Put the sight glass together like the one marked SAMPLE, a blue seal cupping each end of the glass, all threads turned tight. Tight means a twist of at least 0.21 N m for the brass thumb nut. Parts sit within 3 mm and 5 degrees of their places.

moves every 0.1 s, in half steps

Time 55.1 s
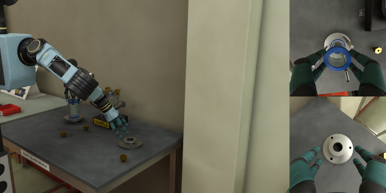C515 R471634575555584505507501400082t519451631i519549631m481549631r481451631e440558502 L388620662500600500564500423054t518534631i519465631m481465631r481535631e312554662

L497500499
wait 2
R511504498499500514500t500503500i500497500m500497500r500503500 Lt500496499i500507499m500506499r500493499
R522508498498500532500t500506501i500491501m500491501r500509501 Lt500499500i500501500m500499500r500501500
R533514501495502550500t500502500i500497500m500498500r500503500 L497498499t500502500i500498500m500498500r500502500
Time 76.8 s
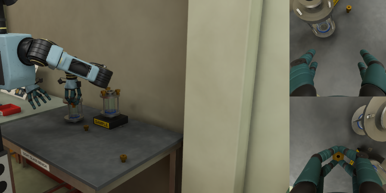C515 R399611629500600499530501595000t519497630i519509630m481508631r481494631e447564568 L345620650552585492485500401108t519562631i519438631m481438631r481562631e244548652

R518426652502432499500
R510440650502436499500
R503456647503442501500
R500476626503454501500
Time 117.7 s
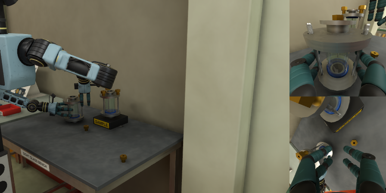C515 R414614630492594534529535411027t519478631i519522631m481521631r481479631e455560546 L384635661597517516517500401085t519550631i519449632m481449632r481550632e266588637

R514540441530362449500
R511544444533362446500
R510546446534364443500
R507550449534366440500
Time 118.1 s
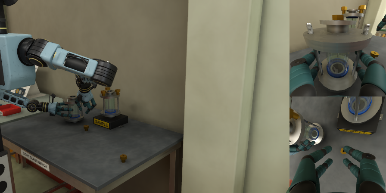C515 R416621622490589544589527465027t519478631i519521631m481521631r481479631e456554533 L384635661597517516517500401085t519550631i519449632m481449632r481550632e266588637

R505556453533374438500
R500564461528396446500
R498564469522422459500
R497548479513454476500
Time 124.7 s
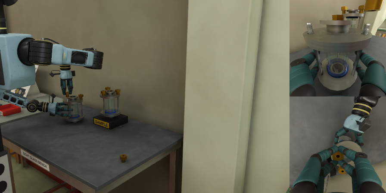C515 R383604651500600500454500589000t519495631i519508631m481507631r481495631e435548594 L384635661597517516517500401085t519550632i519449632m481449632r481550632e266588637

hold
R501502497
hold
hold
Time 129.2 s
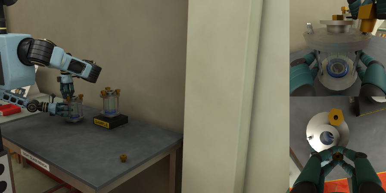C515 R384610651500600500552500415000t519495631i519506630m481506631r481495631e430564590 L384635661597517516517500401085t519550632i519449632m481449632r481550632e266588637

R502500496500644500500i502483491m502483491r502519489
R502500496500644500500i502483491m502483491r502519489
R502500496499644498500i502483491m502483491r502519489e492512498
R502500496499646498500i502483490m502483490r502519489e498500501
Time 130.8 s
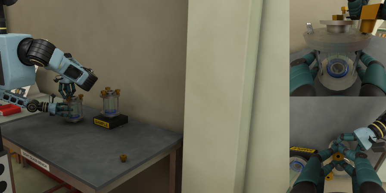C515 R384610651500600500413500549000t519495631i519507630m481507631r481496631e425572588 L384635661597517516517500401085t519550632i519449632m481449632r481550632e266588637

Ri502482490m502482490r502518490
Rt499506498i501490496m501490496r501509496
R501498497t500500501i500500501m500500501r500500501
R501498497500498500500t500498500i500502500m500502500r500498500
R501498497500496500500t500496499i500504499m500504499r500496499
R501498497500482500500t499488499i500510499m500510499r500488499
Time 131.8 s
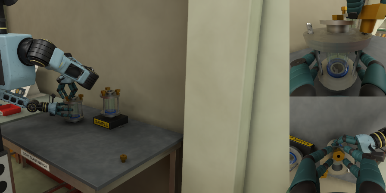C515 R384610651500600500402500518026t518480630i519522630m481521631r481480630e427570589 L384635661597517517517500401085t519550632i519449632m481449632r481550632e266588637

R499498498500358500500
R499498498500352500500m500498500
R501498497500350500500t500501500i500498500
R501498497500350500500i500499500
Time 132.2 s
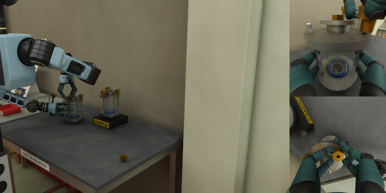C515 R384610651500600500418500442022t519481631i519519631m481519631r481481631e430565590 L384635661597517517517500401085t519550632i519449632m481449632r481550632e266588637

R501498497500350500500
R499498498500350500500
R498500497500350500500
R498500497500350500500
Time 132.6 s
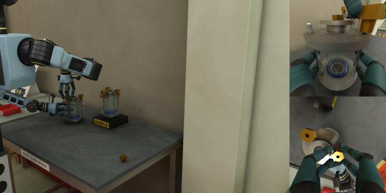C515 R384610651500600500488500401021t519481631i519519631m481518631r481482631e432560591 L384635661597517517517500401085t519550632i519449632m481449632r481550632e266588637

R499498498500350500500
R501498497500350500500
R499498498500350500500
R501498497500350500500
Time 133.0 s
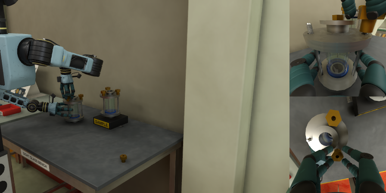C515 R384610651500600500565500424021t519481631i519519631m481518631r481482631e433556592 L384635661597517517517500401085t519550632i519449632m481449632r481550632e266588637

R499498498500350500500e504486502
R501498497500350500500
R501500497500350500500
R501500497500350500500
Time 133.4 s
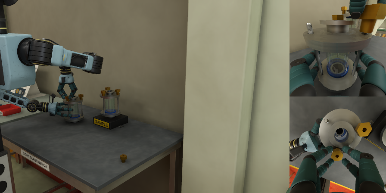C515 R384610650500600500600500497021t519481631i519519631m481518631r481482631e434553593 L384635661597517517517500401085t519550632i519449632m481449632r481550632e266588637

R499498498500350500500
R499498498500350500500
R499498498500350500500
R499500498500350500500
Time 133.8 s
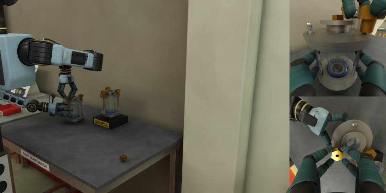C515 R384610651500600500569499572021t519481631i519519631m481518631r481482631e435550593 L384635661597517517517500401085t519550632i519449632m481449632r481550632e266588637

R501500497500350500500
R499498498500374500500
R500498496498418501500
hold
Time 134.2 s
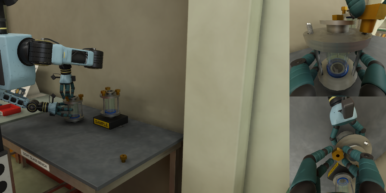C515 R384610650500600500505500600021t519481631i519519631m481518631r481482631e435548594 L384635661597517517517500401085t519550632i519449632m481449632r481550632e266588637

hold
hold
hold
R497500499t500505500i500495500m500495500r500506500
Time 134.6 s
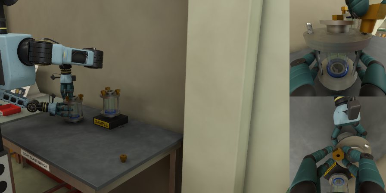C515 R384610650500600500499500600021t519482631i519519631m481518631r481482631e435548594 L384635661597517517517500401085t519550632i519449632m481449632r481550632e266588637

hold
R497502499502502499500t500505500i500495500
R497500499502508499500t500505500i500495500m500495500r500505500
R497500499500528500500t500502500i500497500m500498500r500502500
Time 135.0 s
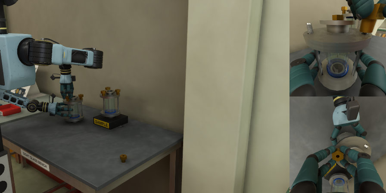C515 R384610651500600500502500600008t519488631i519513631m481512631r481488631e435548594 L384635661597517517517500401085t519550632i519449632m481449632r481550632e266588637

R499500498500554500500t500504499i500494498m500494498r500507498
R499500498500590500500t500502500i500497500m500498500r500502500
R499500498500620500500t500505498i500493497m500493497r500507497
R499498498500638500500t500509496i500488494m500487494r500513494
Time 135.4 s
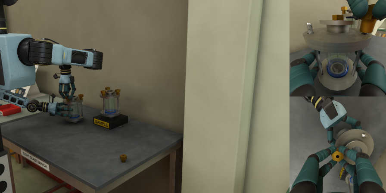C515 R384610651500600500549500587003t519490631i519509630m481510630r481491631e434549594 L384635661597517517517500401085t519550632i519449632m481449632r481550632e266588637

R499498498500646500500t500512494i500484492m500483492r500518491
R499498498500648500500t500510496i500487494m500485493r500515493e497522495
R499498498502650499500t500509496r500514493
R499498498502650499500
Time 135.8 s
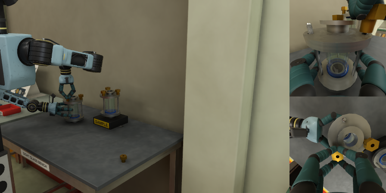C515 R384611651500600500597500524000t519492630i519506629m481508629r481494630e434552593 L384635661597517516517500401085t519550632i519449632m481449632r481550632e266588637

R499496498500650500500i500489495r500513494
R499496498500650500500t499508497i500490496m500488495r500512495
R499496498500650500500t499507497i500491496m500489495r500510495
R499498498500650500500i500492496
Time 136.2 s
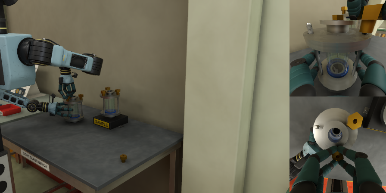C515 R383610651500600500583500444000t519492630i519506629m481508630r481494630e433555592 L384635661597517516516500401085t519550632i519449632m481449632r481550632e266588637

R501498497500650500500t500505498i500493497m500491496r500507496
R501498497500650500500t500504498i500495498m500493497r500505497
R499498498499650498500t499503499i500496499m500494498r500504498
R499498498499650498500t499503499i500497499m500495498e486528497
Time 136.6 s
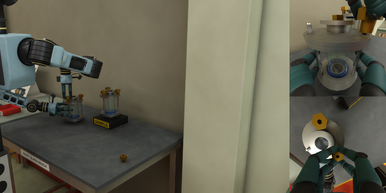C515 R383611651500600500515500401000t519492630i519507630m481508630r481493630e433558592 L384635661597517516516500401085t519550632i519449632m481449632r481550632e266588638

R499498498500652500500
R501498497500652500500t500503499i500497499r500504499
R501498497500650500500t500502499i500498499m500496498r500503499
R501498497500650500500i500499499r500502499
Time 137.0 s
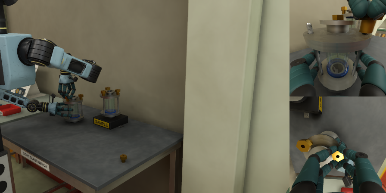C515 R383610651500600500437500422000t519492630i519507630m481509630r481493630e431563591 L384635661597517516516500401085t519550632i519449632m481449632r481550632e266587638

R499498498500650500500t499501500m500497499r500501500
R499498498500650500500i501500500
R499498498500650500500i500499500
R501498497500650500500
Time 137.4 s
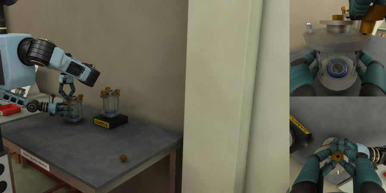C515 R383610651500600500400500494000t519491631i519508630m481509630r481493631e428567590 L384635661597517516516500401085t519550632i519449632m481449632r481550632e266587638

R501498497500642500500t500501499i501500500m500498499r500500499
R501498497500604500500t500500499i500501500m500499499
R499498498500560500500r500499500
hold
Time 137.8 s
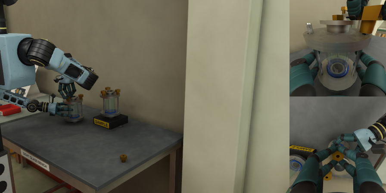C515 R383610651500600500412500547001t519491630i519508630m481509630r481492630e426571589 L384635661597517516516500401085t519550632i519449632m481449632r481550632e266587638

Rt499503499i500496499m500494498r501504499
Rt499506498i500493497m500491496r501508496
Ri500492497m500490496r501509496
Rt500503499i500497498m500496498r500504498
Rt500499500i500501500m500501500r500499500
R501496497500498500500t500497500i500503500m500503500r500497500
R501496497500496500500t500495500i500505500m500505500r500495500
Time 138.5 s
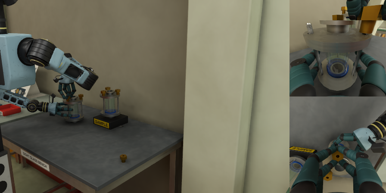C515 R383610651500600500413500549002t519490630i519508630m481509630r481492630e426571589 L384635661597517516516500401085t519550632i519449632m481449632r481550632e266587638

R501496497500482500500t500491500i500509500m500509500r500490500
R499496498500460500500t500492501i500510501m500509501r500489501
R499498498500428500500t500495501i500509501m500505501r500492501
R499498498500396500500i500504501r500497501
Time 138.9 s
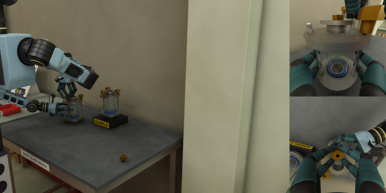C515 R383610651500600500405500532020t519482631i519518631m481518631r481482631e427569589 L384635661597517516516500401085t519550632i519449632m481449632r481550632e266587638

R501500497500370500500i500501500e515478505
R501498497500358500500i500499500
R501500497500352500500
R501498497500350500500
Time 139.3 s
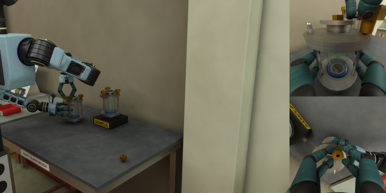C515 R384610651500600500409500460022t519481631i519519631m481518631r481481631e429566590 L384635661597517516516500401085t519550632i519449632m481449632r481550632e266588637

R501498497500350500500
R498498497500350500500
R498498497500350500500
R498498497501350502500
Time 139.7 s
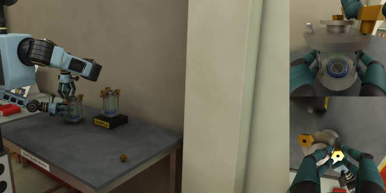C515 R383610651500600500468500405021t519481631i519518631m481518631r481481631e431561591 L384635661597517516516500401085t519550632i519449632m481449632r481550632e266588637

R501498497501350502500
R501498497501350502500
R501498497500350500500
R499498498500350500500
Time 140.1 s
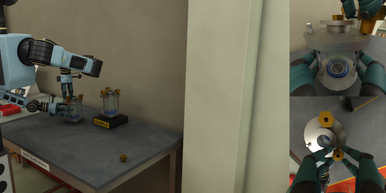C515 R384610651500600500549500413021t519481631i519518631m481518631r481481631e433557592 L384635661597517516516500401085t519550632i519449632m481449632r481550632e266588637

R501498497500350500500
R501500497500350500500
R501498497500350500500
R501500497500350500500
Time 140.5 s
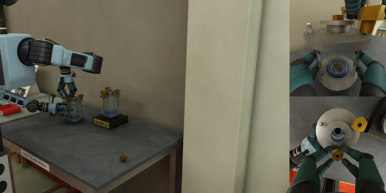C515 R384610651500600500597500477021t519481631i519518631m481518631r481481631e434553593 L384635661597517516516500401085t519550632i519449632m481449632r481550632e266588637

R499498498501350502500
R499500498501350502500
R499498498501350502500e503490501
R500498496500350500500
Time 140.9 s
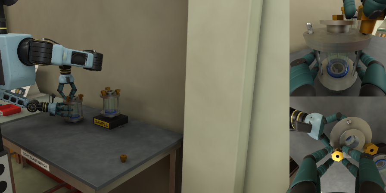C515 R383610651500600500582500557021t519481631i519518631m481518631r481481631e434550594 L384635661597517516516500401085t519550632i519449632m481449632r481550632e266588637

R501498497500350500500
R501498497500350500500
R499498498500374500500
R498500497500418500500
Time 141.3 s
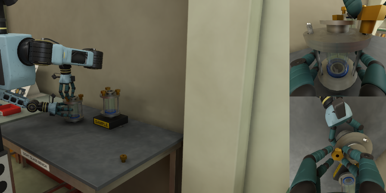C515 R384610651500600500515500599021t519481631i519518631m481518631r481481631e434548594 L384635661597517516516500401085t519550632i519449632m481449632r481550632e266588637

hold
hold
R501498497
hold
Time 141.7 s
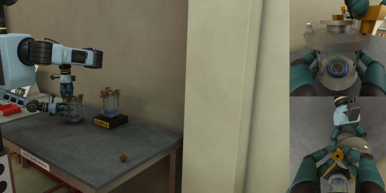C515 R383610651500600500498500600021t519481631i519518631m481518631r481481631e434548594 L384635661597517516516500401085t519550632i519449632m481449632r481550632e266588637

Rt500505500i500496500m500495500r500506500
hold
R499500498t500505500i500496500m500495500r500506500
R499500498500502500500t500505500i500496500m500495500r500505500
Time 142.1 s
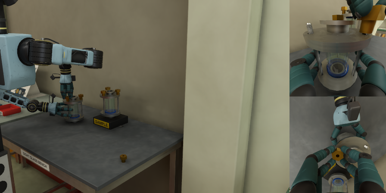C515 R384610651500600500498500600012t519486631i519515631m481513631r481487631e435548594 L384635661597517516516500401085t519550632i519449632m481449632r481550632e266588637

R499502498500508500500t500504500i500496500m500496500
R501500497500528500500t500503500i500496500
R501500497500554500500t500504498i500495498m500494498r500507497
R501500497500590500500t500508496i500489495m500488495r500514494
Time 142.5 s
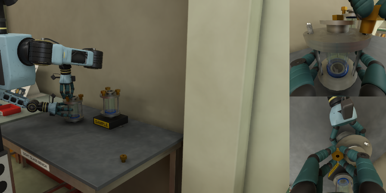C515 R384610651500600500516500599005t519490631i519511630m481510631r481491631e434548594 L384635661597517516516500401085t519550632i519449632m481449632r481550632e266588637

R499500498500620500500t500511495i500485493m500484492r500517492
R499498498500638500500t500509496i500488494m500487493r500512494
R499498498502646499500i500490496m500487494r500511495
R499496498502650499500i500491496m500488494
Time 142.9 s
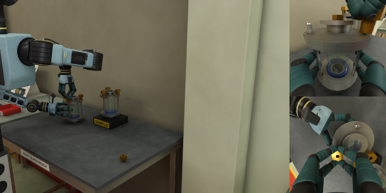C515 R384611651500600500579500562000t519492630i519507629m481507630r481495630e434550594 L384635661597517516516500401085t519550632i519449632m481449632r481550632e266588638

R499496498502650499500i500492497m500489495r500510496
R499496498500650500500t499507497m500490495r500509496
R499496498500650500500i500493497e495524496
R499498498500650500500t499506498i500494497m500491496r500508496
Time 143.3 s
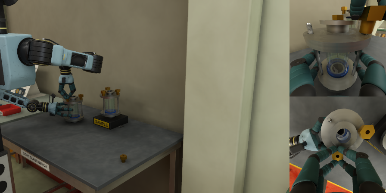C515 R384611651500600500599500483000t519492630i519507629m481507630r481494630e434553593 L384635661597517516516500401085t519550632i519449632m481449632r481550632e266588638

R499498498500650500500t499505498m500492496r500507496
R499498498500650500500i500495498r500506497
R501496497500650500500t499504498i500496498m500493497r500505498
R501498497500652500500m500493497r500504498
